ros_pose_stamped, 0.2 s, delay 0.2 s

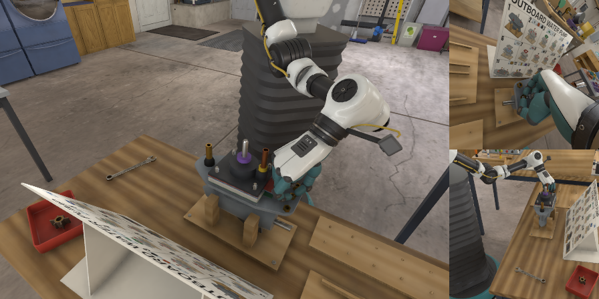R 582 -246 173, 0 0 -100, 20 -98 0, 2, tips 18 34 106, 18 58 108, 7 43 67, -10 41 60, -21 40 55. Base. Camera 891 -458 562, -77 18 -61, 21 98 1
pose: {position: {x: 0.5821, y: -0.2459, z: 0.1727}, orientation: {x: -0.995, y: -0.098, z: 0.001, w: 0.001}}
gripper: {position: 0.0018}
thumb: {thumb_x: 0.0176, thumb_y: 0.0336, thumb_z: 0.1063}
index: {index_x: 0.0183, index_y: 0.0575, index_z: 0.1083}
middle: {middle_x: 0.0066, middle_y: 0.0434, middle_z: 0.0675}
ring: {ring_x: -0.0096, ring_y: 0.0415, ring_z: 0.0600}
little: {little_x: -0.0214, little_y: 0.0401, little_z: 0.0545}
base: {forward: 0.0000, left: 0.0000, turn_left: 0.000}

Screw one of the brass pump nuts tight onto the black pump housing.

pose: {position: {x: 0.5831, y: -0.2459, z: 0.1788}, orientation: {x: -0.995, y: -0.098, z: 0.000, w: 0.001}}
gripper: {position: 0.0005}
thumb: {thumb_x: 0.0177, thumb_y: 0.0357, thumb_z: 0.1051}
index: {index_x: 0.0183, index_y: 0.0540, index_z: 0.1067}
middle: {middle_x: 0.0065, middle_y: 0.0435, middle_z: 0.0683}
ring: {ring_x: -0.0105, ring_y: 0.0416, ring_z: 0.0599}
little: {little_x: -0.0211, little_y: 0.0401, little_z: 0.0545}
base: {forward: 0.0001, left: 0.0000, turn_left: 0.000}
